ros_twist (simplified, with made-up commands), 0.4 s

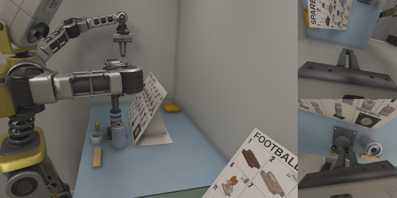R 382 -21 1017, 1 1 -100, 13 -99 -1, 12. L 550 262 1233, 0 0 -100, -94 33 0, 10. Base. Camera 87 -863 1397, 47 81 -35, 87 -50 1

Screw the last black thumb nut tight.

right_twist: {linear: {x: 0.001, y: 0.000, z: 0.000}, angular: {x: 0.00, y: 0.00, z: -2.22}}
right_gripper: {position: 0.000}
left_twist: {linear: {x: 0.000, y: 0.000, z: 0.000}, angular: {x: 0.00, y: 0.00, z: 0.00}}
left_gripper: {position: 0.000}
cmd_vel: {linear: {x: 0.000, y: 0.000}, angular: {z: 0.000}}
